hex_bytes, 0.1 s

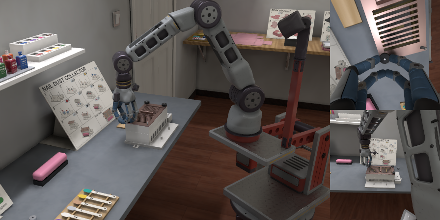R -167 634 1335, 1 100 -1, 83 -1 -56, 17, tips 18 -17 145, 18 16 146, -18 5 141, -18 -5 141. Base. Camera 1530, 0 40 92, 100 0 0

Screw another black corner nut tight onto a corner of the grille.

8087D47FC7F87F8A7FFBC80A7EA81880081F8128008188178007E8817800800800
